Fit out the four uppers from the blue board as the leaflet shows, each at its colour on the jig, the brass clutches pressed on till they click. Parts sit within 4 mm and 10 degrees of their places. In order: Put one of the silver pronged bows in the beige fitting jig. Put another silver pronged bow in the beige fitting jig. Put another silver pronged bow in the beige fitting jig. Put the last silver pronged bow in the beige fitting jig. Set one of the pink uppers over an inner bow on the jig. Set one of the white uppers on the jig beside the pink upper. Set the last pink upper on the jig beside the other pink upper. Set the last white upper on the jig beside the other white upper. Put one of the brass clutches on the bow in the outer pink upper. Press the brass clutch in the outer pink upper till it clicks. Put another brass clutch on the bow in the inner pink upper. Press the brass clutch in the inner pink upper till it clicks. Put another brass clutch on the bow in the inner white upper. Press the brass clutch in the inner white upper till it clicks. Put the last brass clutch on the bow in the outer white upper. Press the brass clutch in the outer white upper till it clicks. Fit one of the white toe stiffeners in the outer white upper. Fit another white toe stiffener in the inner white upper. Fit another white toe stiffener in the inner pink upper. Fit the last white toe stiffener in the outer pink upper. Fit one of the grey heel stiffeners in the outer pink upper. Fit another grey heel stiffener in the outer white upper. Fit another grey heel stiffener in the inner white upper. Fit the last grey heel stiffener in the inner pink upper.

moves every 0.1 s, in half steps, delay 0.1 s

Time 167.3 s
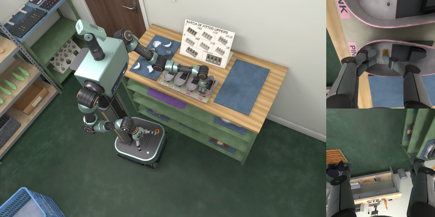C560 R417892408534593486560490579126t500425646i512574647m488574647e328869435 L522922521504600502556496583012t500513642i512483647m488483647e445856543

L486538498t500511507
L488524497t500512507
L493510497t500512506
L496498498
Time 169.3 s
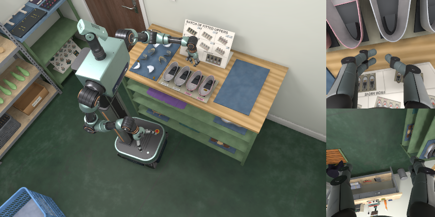C560 R418892409534593486560490579126t500425646i512574647m488574647e328869435 L505909580500600500426500567018t500519645i512483647m488483647e429847599

L489532532500476500500
L492528514
L497518503501498498500
hold
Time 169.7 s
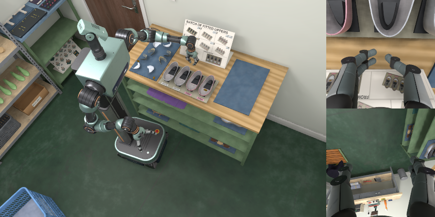C560 R418892408534593486560490579126t500425646i512574647m488574647e328869435 L503916586500600500417500555018t500519645i512483647m488483647e426845602

hold
L496498498500500500500
hold
hold
L498496499
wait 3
B496501500
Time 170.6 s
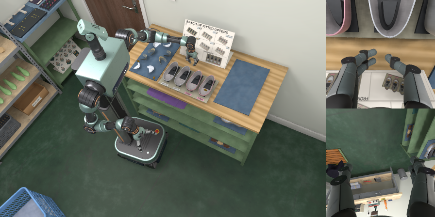C560 R418892408534593486560490579126t500425646i512574647m488574647e328869435 L503916586500600500416500555018t500519645i512483647m488483647e426846602

B484504501
B468507503
B456510504
B453511504
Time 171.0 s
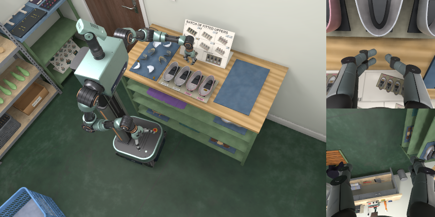C560 R413893413533593487560490580126t500425646i512574647m488574647e322869439 L497917591499600501416499555018t500519645i512483647m488483647e420846606

B459510503
B472506502
hold
hold
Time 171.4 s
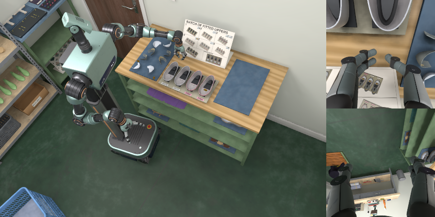C560 R397891425535593486559490580126t500425646i512574647m488574647e309869449 L480916603501600499416501554018t500519645i512483647m488483647e405846617

hold
hold
hold
hold
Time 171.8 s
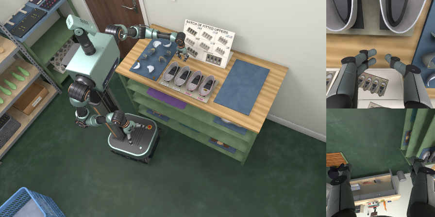C560 R401893421534593487559490580126t500425646i512574647m488574647e309869448 L484917600500600500416500554018t500519645i512483647m488483647e406846616

hold
hold
hold
hold
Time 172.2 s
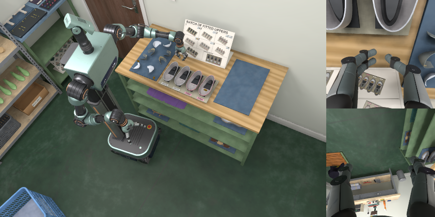C560 R399892423534593486559490580126t500425646i512574647m488574647e309869448 L482916601500600500416500554018t500519645i512483647m488483647e405846616

L495496507500494500500
L486496516500488500500
L477494532500476500500
L471494546502466501500
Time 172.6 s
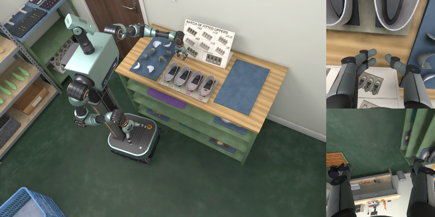C560 R400892423534593486559490580126t500425646i512574647m488574647e309869448 L481916603500600500413500549018t500519645i512483647m488483647e405845618

L464492563501452503500
L455492578501438503500
L448492593503428503500
L443492604503420503500
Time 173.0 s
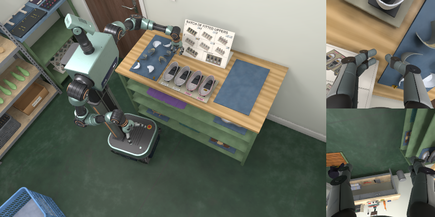C560 R400892423534593486559490580126t500425646i512574647m488574647e309869448 L473915618498600501401498513018t500519645i512483647m488483647e401833629

L451498612503418503500
L466502612503420503500
L482504610502426501500
L494500604502432496500
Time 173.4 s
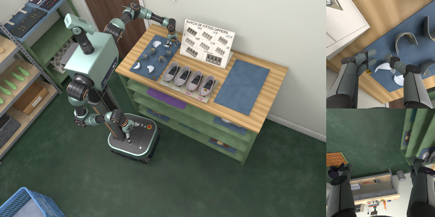C560 R400892423534593486559490580126t500425646i512574647m488574647e309869448 L465916641495600501411496455018t500519645i512483647m488483647e401814637

L497498592502440495500
L499496578502452495500
L498496560500462496500
L499498548502470496500
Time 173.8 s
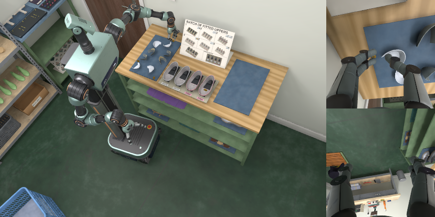C560 R400892423534593486559490580126t500425646i512574647m488574647e309869448 L465916660498600500436499423018t500519645i512483647m488483647e401817636

L501498529501480498500
L500498515501488498500
L499498508
hold
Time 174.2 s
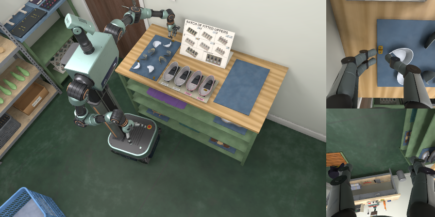C560 R400892423534593486559490580126t500425646i512574647m488574647e309869448 L465916666500600500447500415018t500519645i512483647m488483647e402821634

L496496498500500500500
hold
L498496499
hold
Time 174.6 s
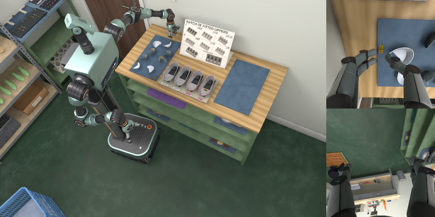C560 R400892423534593486559490580126t500425646i512574647m488574647e309869448 L465916666500600500447500415018t500519645i512483647m488483647e402821634

hold
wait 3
L496496498
hold
hold
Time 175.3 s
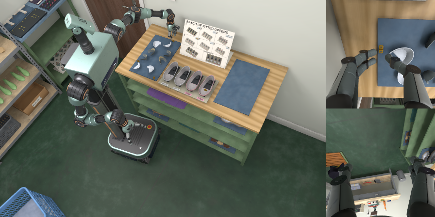C560 R400892423534593486559490580126t500425646i512574647m488574647e309869448 L465915666500600500447500415018t500519645i512483647m488483647e402821634

L496498498
hold
L496502498
L496512500501498498500
L496524500
L497534501
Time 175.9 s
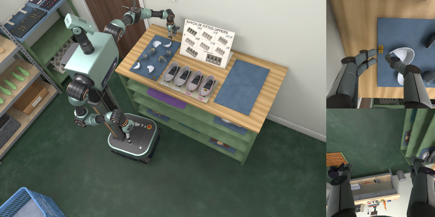C560 R400892423534593486559490580126t500425646i512574647m488574647e309869448 L465917667500600500447500415018t500519645i512483647m488483647e402822634

L496538498
L497534497
L498526499
L498520499
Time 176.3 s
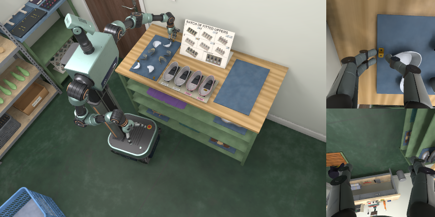C560 R400892423534593486559490580126t500425646i512574647m488574647e309869448 L465925667500600500448500415018t500519645i512483647m488483647e404830629

L496512498
hold
hold
hold
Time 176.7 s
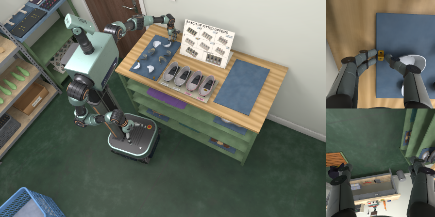C560 R400892423534593486559490580126t500425646i512574647m488574647e309869448 L465928667500600500447500415018t500518645i512483647m488483647e406833627

Lt500496501i500505500m500505500
hold
Lt500496500i500505500m500505500
Lt500494500i500505500m500505500
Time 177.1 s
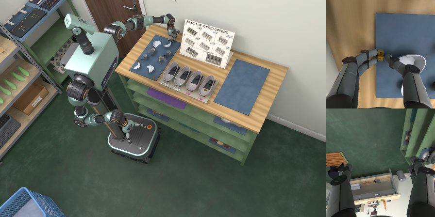C560 R400892423534593486559490580126t500425646i512574647m488574647e309869448 L464928666500600500447500415014t500517646i512486647m488485647e406833627

Lt500494500i500505500m500505500
Li500505500m500505500
Lt500500499i500506500m500506500
Li500506500m500506500
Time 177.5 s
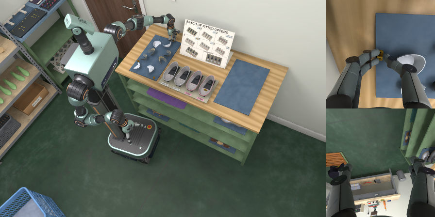C560 R400892423534593486559490580126t500425646i512574647m488574647e309869448 L464927666500600500447500415005t500513646i512490647m488490647e406833627

Lt500494498i500502499m500502499
Lt500490497i500503498m500502498
Lm500503497
Lt500493498i500505498
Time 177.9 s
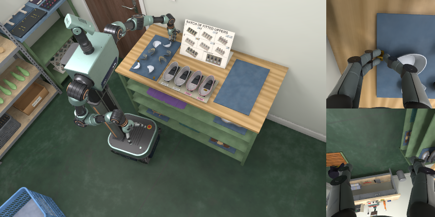C560 R400892423534593486559490580126t500425646i512574647m488574647e309869448 L465927667501600500447501415003t500512646i512492647m488492647e406833627

L498502499m500505498
Li500506497m500506498
hold
L498500499
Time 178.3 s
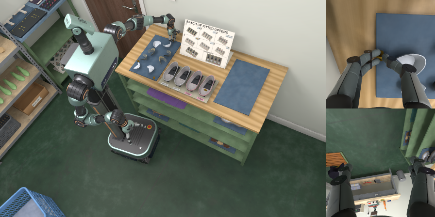C560 R400892423534593486559490580126t500425646i512574647m488574647e309869448 L465927667501600500447500415003t500511646i512491647m488491647e406833627

L498492499
L499482497500502500500
L500474489498512499500
L500470474496526498500
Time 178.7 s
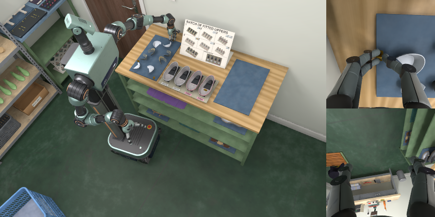C560 R400892423534593486559490580126t500425646i512574647m488574647e309869448 L465926667500600500447500415002t500511646i512491647m488491647e405831628

L500464456496544498500
L499462438494558499500
L496466415493566501500
L495472393492572503500
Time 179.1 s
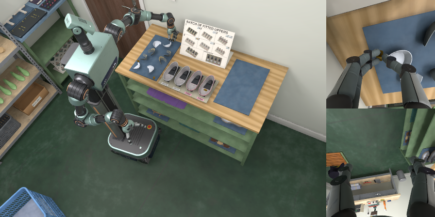C560 R400892423534593486559490580126t500425646i512574647m488574647e309869448 L465920658501600497425499434002t500510646i512491647m488491647e400822634

L494482379492570503500
L502486376490572502500
L516482378492574499500
L530476382492578494500
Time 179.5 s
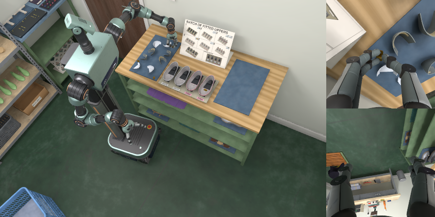C560 R400892423534593486559490580126t500425646i512574647m488574647e309869448 L465916634496600493402494481002t500510646i512491647m488491647e401813637

L539474382492582492500
L544476384493582490500
L544478386493578490500
L544480386492576492500
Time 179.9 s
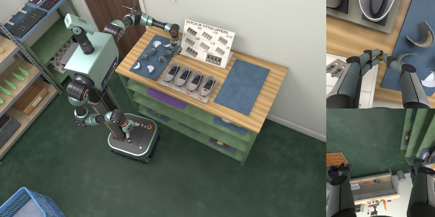C560 R400892423534593486559490580126t500425646i512574647m488574647e309869448 L473911610496599490408500539002t500510646i512491647m488491647e401828631

L545482382492578492500
L544484384494578493500
L544488384494578493500
L546492385494574493500
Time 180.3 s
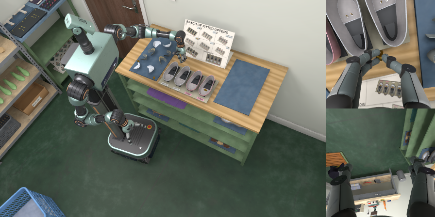C560 R400892423534593486559490580126t500425646i512574647m488574647e309869449 L483908585495599488443507582002t500510646i512491647m488491647e409848612

L547498387493574490500
L549504388493574490500
L547512394492570492500
L544518399494566493500
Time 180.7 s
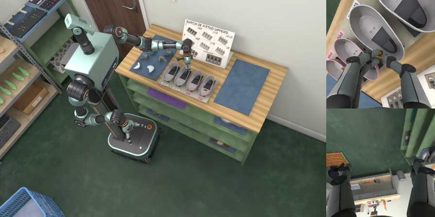C560 R400892423534593486559490580126t500425646i512574647m488574647e309869449 L493908561493599486494513599002t500510646i512491647m488491647e420856587

L537524416494558493500
L529524430494550493500
L521524446496540494500
L515520461498528495500
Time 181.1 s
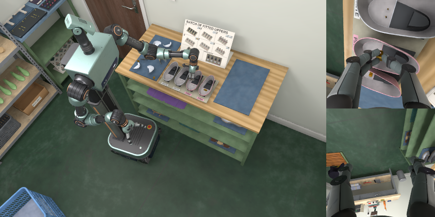C560 R400892422534593486559490580126t500425646i512574647m488574647e309869448 L502913542491598485537517591002t500510646i512491647m488491647e429853568

L509514475497518497500
L502508486496510498500
L500504496498504499500
hold
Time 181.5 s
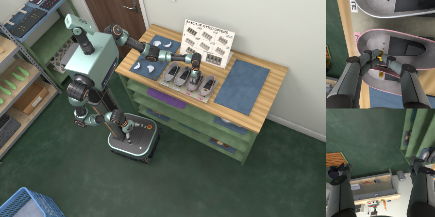C560 R400892422534593486559490580126t500425646i512574647m488574647e309869448 L504916536490598485551518584002t500510646i512491647m488491647e432850562

L499498502501500498500
hold
hold
hold
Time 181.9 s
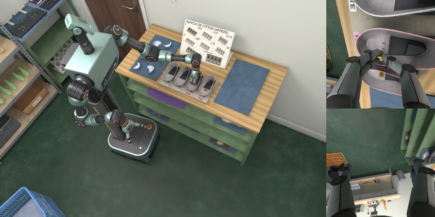C560 R400892422534593486559490580126t500425646i512574647m488574647e309869448 L505917536491598485552518584002t500510646i512491647m488491647e432850561

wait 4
L492502508499500502500
L486506511497502501500
L483514514497502503500
L483520514497502503500
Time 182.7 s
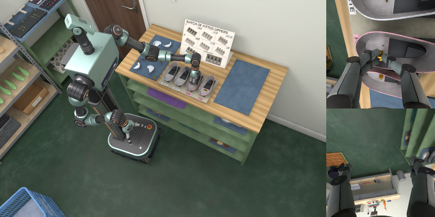C560 R400892422534593486559490580126t500425646i512574647m488574647e309869448 L503918537490598484552519583002t500510646i512491647m488491647e432851563

L490520509
L494516504500502500500
L498512499
L498508499
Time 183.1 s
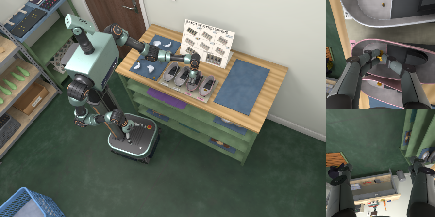C560 R400892423534593486559490580126t500425646i512574647m488574647e309869448 L501922539488598483553521582002t500510646i512491647m488491647e431852564

L498504499
hold
hold
Lt500496499i500504499m500505498
Lt500499499i500501499m500502499
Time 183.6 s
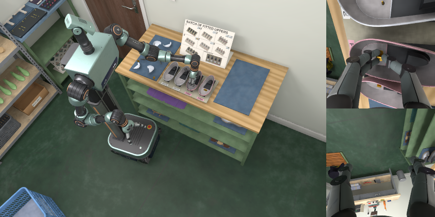C560 R400892423534593486559490580126t500425646i512574647m488574647e309869448 L501923539488598483553520582002t500510645i512491647m488491647e431852563

L497496501t500501500i500499500m500499500
Lt500503500i500498500m500498500
Lt500504500i500497500m500496500
Lt500505500i500495500m500495500
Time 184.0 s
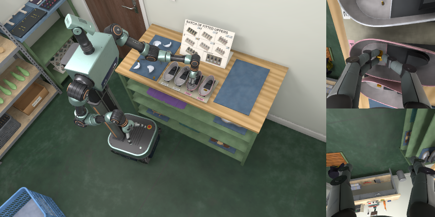C560 R400892423534593486559490580126t500425646i512574647m488574647e309869448 L501923539488598483553520582005t500512646i512489647m488490647e431852564

Lt500505500i500494500m500494500
Lt500504500
hold
Li500499499m500499499
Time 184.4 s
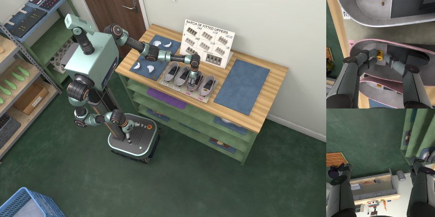C560 R400892423534593486559490580126t500425646i512574647m488574647e309869448 L501923539488598483553520582016t500517646i512484647m488484647e431852564

hold
L498492499506500496500
L497484497513500490500
L491482490518502488500
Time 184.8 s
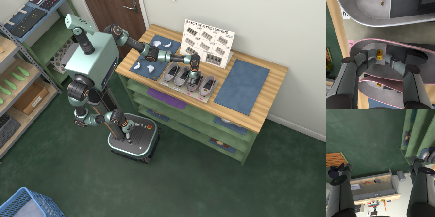C560 R400892423534593486559490580126t500425646i512574647m488574647e309869448 L502922539490599486553517583018t500518646i512483646m488483646e430852563

L485482485521502487500
L482490477517500490500
L481500474512500492500
L486510483
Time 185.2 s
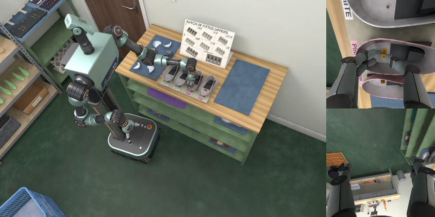C560 R400892422534593486559490580126t500425646i512574647m488574647e309869448 L499920536498600499555502584018t500518646i512483646m488483646e424857559

L491518496
L494524504
L491534505
L489540504
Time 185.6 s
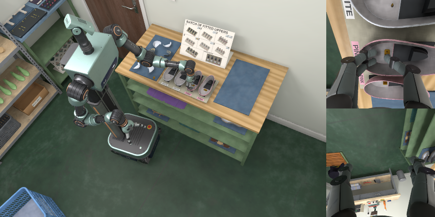C560 R399892422534593486559490580126t500425646i512574647m488574647e309869448 L498922534501600501555498584015t500516644i512483646m488483646e422858557

L488546503t500504503
Lt500506504
Lt500507505
Lt500508505
Lt500509506
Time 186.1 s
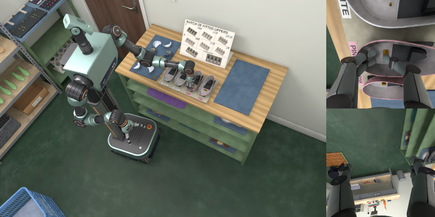C560 R399892422535593486559490580126t500425646i512574647m488574647e309869449 L499922535503600502555497584013t500513642i512483646m488483646e422858557

Lt500510507
L487528499t500511507
L491514496t500512507
L495504498t500512505
L496492498t500511504i500499500
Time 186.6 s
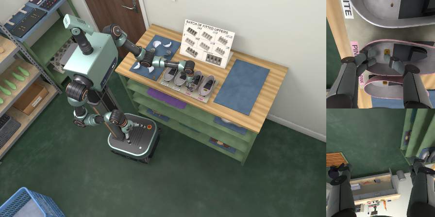C560 R399892422534593486559490580126t500425646i512574647m488574647e309869448 L498921534502600502555497584016t500517646i512483646m488483646e422859557

L497484501
L494474504497502501500
L478462510498508499500t500495497
L454458519500516500500t500492496
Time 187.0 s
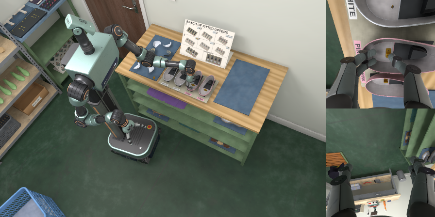C560 R400892422534593486559490580126t500425646i512574647m488574647e309869448 L498919534500600501555500583027t500527649i512482646m488483646e422859557

L427466531499528502500
L408478540499538502500
L394490547500542500500
L389498549500544500500t500499500
